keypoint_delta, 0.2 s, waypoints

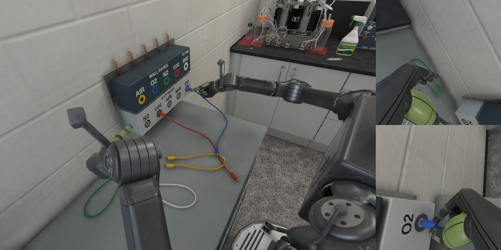R 10 543 892, -96 27 8, 23 57 79, 2, tips 14 33 124, 16 55 126, 7 44 63, -10 41 57, -22 41 51. L -206 352 335, -12 37 92, 77 -56 32, 96, tips 15 12 123, 21 -106 124, 4 -106 125, -13 -107 122, -28 -104 102. Base. Camera 694, -3 66 75, 100 4 0

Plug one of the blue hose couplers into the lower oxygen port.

R499500500500503504498498496t506540479i509460475m500500500r499503498l500500499 L500500500500500501500500501 B500500500
